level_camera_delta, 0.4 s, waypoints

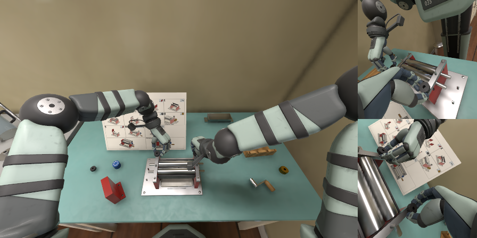R 74 501 289, 0 100 3, -29 -3 96, 17, tips 12 23 104, 20 54 105, 6 53 105, -9 36 47. L -87 505 295, -23 93 -30, -91 -9 41, 16, tips 14 -23 105, 20 -54 106, 5 -49 104, -8 -35 50. Base. Camera 1481, 0 72 70, 100 0 0

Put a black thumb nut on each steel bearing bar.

R499500501501589501485t502521493i498488496m499491496r500500500 L502501493501589500484t500485496i499511497m500504499r500499498 B500500500
